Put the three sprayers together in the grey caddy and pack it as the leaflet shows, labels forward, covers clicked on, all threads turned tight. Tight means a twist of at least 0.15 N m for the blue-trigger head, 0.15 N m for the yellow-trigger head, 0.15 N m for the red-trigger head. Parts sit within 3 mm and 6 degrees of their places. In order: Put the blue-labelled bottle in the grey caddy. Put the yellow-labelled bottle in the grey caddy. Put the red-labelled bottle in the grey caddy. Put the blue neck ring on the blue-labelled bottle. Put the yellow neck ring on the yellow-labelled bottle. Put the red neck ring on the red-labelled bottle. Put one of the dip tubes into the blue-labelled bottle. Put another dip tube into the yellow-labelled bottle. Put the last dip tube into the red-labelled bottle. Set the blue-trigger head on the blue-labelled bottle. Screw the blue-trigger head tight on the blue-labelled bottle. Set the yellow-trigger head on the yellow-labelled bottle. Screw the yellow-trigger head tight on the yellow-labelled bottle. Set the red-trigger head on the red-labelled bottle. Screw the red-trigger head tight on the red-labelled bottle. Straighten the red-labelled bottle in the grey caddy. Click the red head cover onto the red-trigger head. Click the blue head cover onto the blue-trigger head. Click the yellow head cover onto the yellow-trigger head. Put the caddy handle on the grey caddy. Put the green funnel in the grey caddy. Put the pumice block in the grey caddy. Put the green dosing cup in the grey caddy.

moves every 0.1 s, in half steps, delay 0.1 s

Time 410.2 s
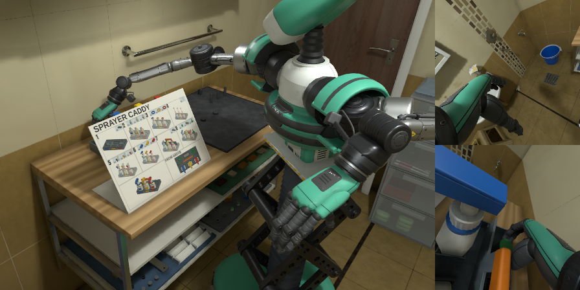C531 R395685565499600497420497440031t516522624i524568626m506568625r490542556l478542551e493612591 L545616369499600500593501536096t515512623i521394624m504394625r488393622l472396602e647579404

hold
hold
R501506501
R500514500t500515497m500493497r500501500
R500518500
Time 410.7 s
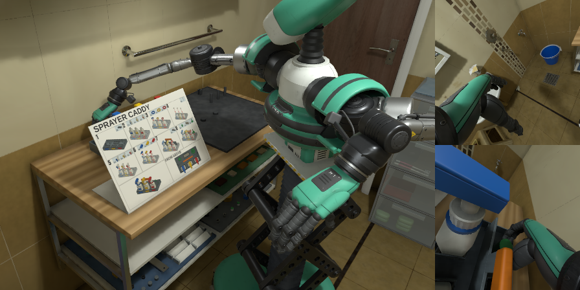C531 R395686565499600497420497440031t516522624i524568626m506568625r490542556l478542551e492613591 L545616369499600500593501536096t515512623i521394624m504394625r488393622l472396602e647579404

R500518500
R500510500
hold
hold
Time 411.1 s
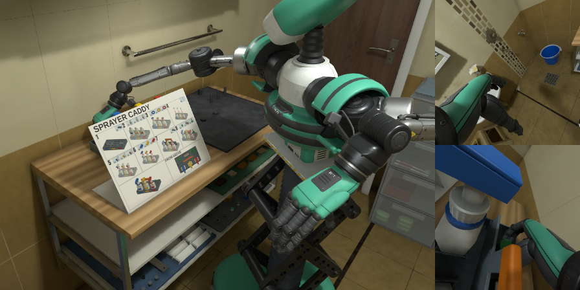C531 R395690564499600497420498440031t515522624i524568626m507568625r490543556l478542551e492614590 L545616369499600500593501536096t515512623i521394624m504394625r488393622l472396602e647579404

Rt501511498i499494499m500495499
R500498500t500504500i500498500m500498500
Rt500499500i500501500m500501500
R500498500t500499500i500501500
Rt500499500i500502500m500502500
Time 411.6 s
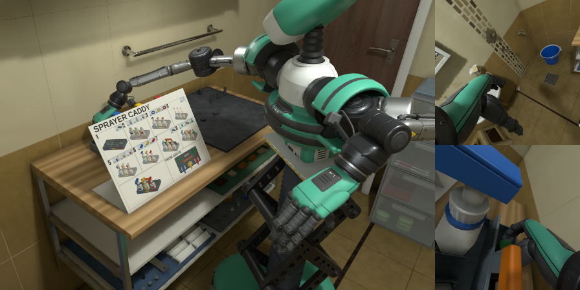C531 R395689564499600497420498440033t515520625i524568626m507568625r490543556l478542551e492614590 L545616369499600500593501536096t515512623i521394624m504394625r488393622l472396602e647579404

R500494500t500498500i500503500m500502500
R500474500t500495500i500507500m500506500r500499501l500499501
R501446501500502500500t500493500i500509500m500509500r500500503
R509416508500508500500t500496500r500499504l500499504
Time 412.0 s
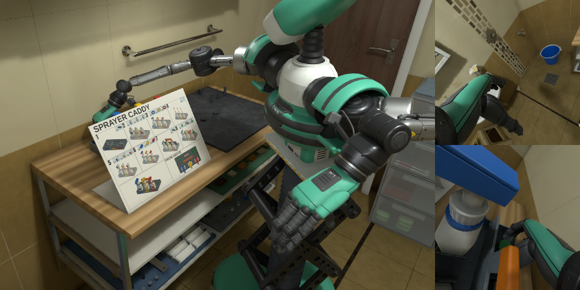C531 R395687564499600497420498440039t515518625i524572626m507572625r490543556l478542551e492613591 L545616369499600500593501536096t515512623i521394624m504394625r488393622l472396602e647579404

R516400515500516500500i499504499r500498507l501497505
R529394521501524499500r500499504l501498506
R538396524501528499500r499501503
R549400526501532499500r500500502l500501503
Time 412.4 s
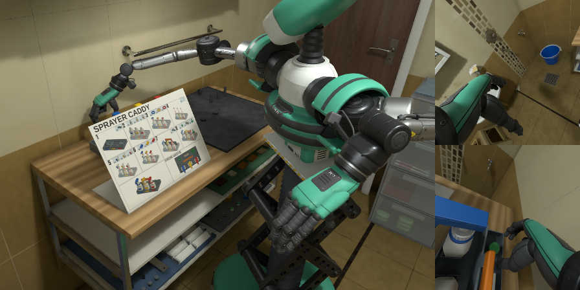C531 R398668567499600498414498449051t515514625i524579625m507579625r490541563l478539556e499604600 L545616369499600500593501536096t515512623i521394624m504394625r488393622l472396602e647579404

R556406527501536499500r500499503l500500502
R562412527501538499500
R562418527501540499500
R563420526500540497500
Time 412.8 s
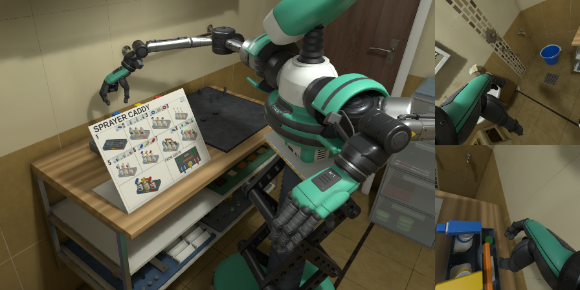C531 R410648573498600499404498472051t515514625i523580625m507579625r490541566l478539560e513598611 L545616369499600500593501536096t515512623i521394624m504394625r488393622l472396602e647579404

R565420524501538496500
R566418523501538496500
R566420520501536496500e533500514
R556430511501528496500
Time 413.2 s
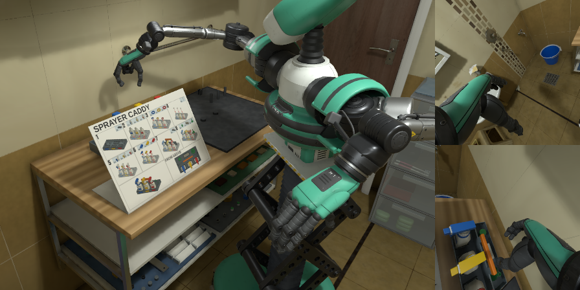C531 R423631578499600499400499500051t515514625i523580625m507579625r490540566l478539560e525595616 L545616369499600500593501536096t515512623i521394624m504394625r488393622l472396602e647579404

R541444500501520499500
R525466496500510497500
R513482495500504497500
hold
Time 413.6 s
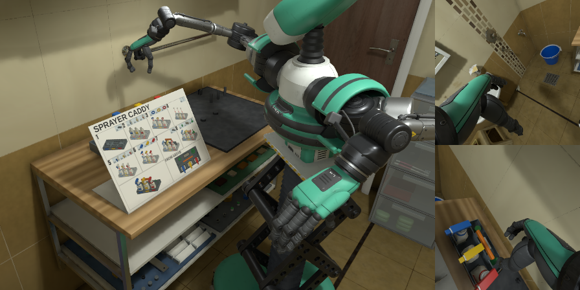C531 R433619580499600500401499516051t515514625i523580625m507579625r490540566l478539560e529596618 L545616369499600500593501536096t515512623i521394624m504394625r488393622l472396602e647579404

hold
hold
hold
R500498500
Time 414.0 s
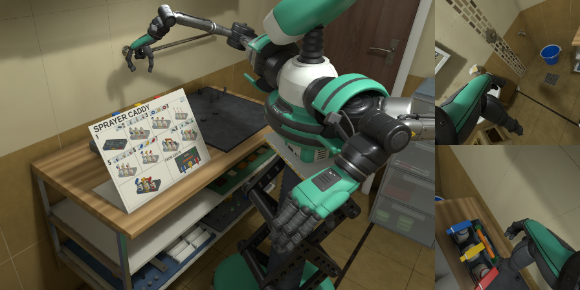C531 R433619579500600500401500516051t515514625i523580625m507579625r490540566l478539560e528596617 L545616369499600500593501536096t515512623i521394624m504394625r488393622l472396602e647579404

hold
hold
hold
hold
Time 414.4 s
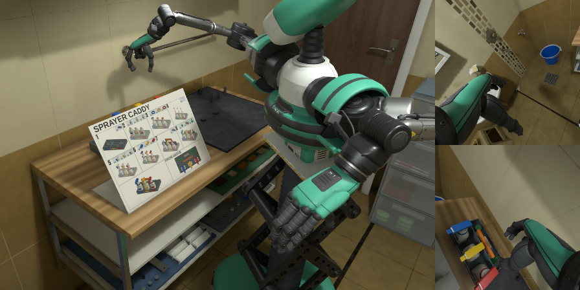C531 R433619579500600500401500516051t515514625i523580625m507579625r490540566l478539560e528596617 L545616369499600500593501536096t515512623i521394624m504394625r488393622l472396602e647579404

hold
hold
hold
hold
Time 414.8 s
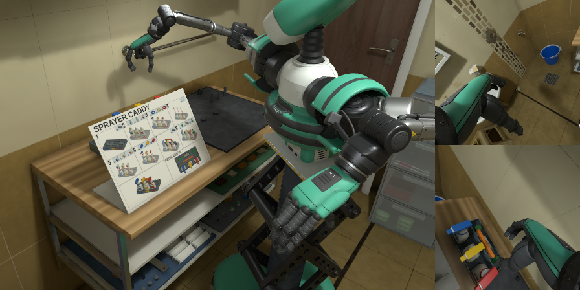C531 R433619579500600500401500516051t515514625i523580625m507579625r490540566l478539560e528596617 L545616369499600500593501536096t515512623i521394624m504394625r488393622l472396602e647579404

done
